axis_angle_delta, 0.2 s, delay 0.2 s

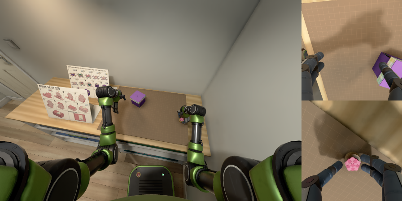R 513 -264 40, 0 -1 -100, -87 -50 0, 39, tips 0 -29 146, 12 27 146, -12 27 146. L 577 240 152, 0 -1 -100, 94 -34 0, 119, tips 0 69 145, 12 -68 147, -12 -68 146. Base. Head 0 52. Camera 109 0 807, 62 0 -79, 0 -100 0

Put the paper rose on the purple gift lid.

right position: 0.0 0.0 0.0; rotation: -0.06 -0.95 0.31 0.1; gripper: 2.7; thumb: 0.0 0.7 0.0; index: 0.0 -0.7 0.0; middle: 0.0 -0.7 0.0
left position: 0.0 0.0 0.0; gripper: 11.9; thumb: 0.0 0.0 0.0; index: 0.0 -0.1 0.0; middle: 0.0 0.0 0.0
base: 0.0 0.0 0.0
